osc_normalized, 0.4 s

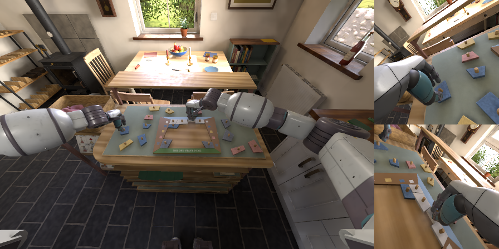R 721 -31 70, 4 3 -100, 81 58 5, 0, tips 21 46 153, 34 64 155, 9 69 154. L 645 411 66, 6 1 -100, -96 -28 -6, 26, tips 21 -35 153, 33 -81 155, 9 -81 154. Base. Head 0 49. Camera 136 0 663, 66 0 -75, 0 -100 0

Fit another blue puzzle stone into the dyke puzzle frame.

[-0.002, -0.001, -0.018, 0.097, 0.146, -0.003, 1.00, 0.000, 0.000, 0.000, 0.000, 0.000, 0.000, 0.000, 0.000, 0.000, -0.001, 0.005, -0.047, 0.000, 0.000, 0.000, 0.68, 0.000, -0.030, 0.001, 0.000, 0.024, 0.000, 0.000, 0.025, 0.000, 0.000, 0.000, 0.000, 0.000, 0.000]
